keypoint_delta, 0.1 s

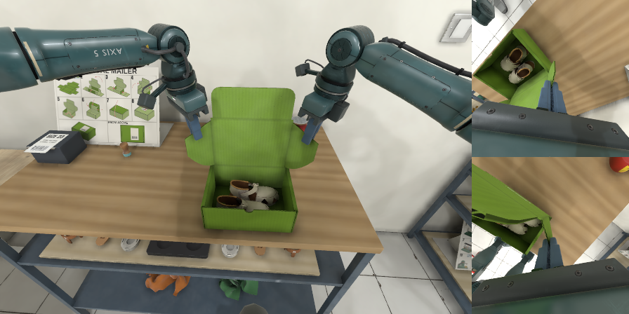R 176 284 442, -11 99 13, 71 -1 70, 2. L -99 284 462, 12 99 10, -59 -1 81, 2. Base. Head 4 38. Camera 496, 0 61 79, 100 0 0

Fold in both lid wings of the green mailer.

R491501493499500504511500504 L509500492490500504502500503 B500500500 E499500
